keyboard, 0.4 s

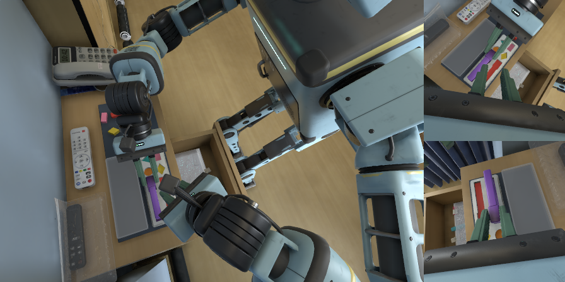R -86 542 157, 21 74 -64, -95 -1 -32, 20. L -24 457 109, -47 76 44, 68 1 73, 25. Base. Camera 721, 12 88 45, 99 -14 0

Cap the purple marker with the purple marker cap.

R> d1 f9 s4 x20 L> d6 r3 s8 q2
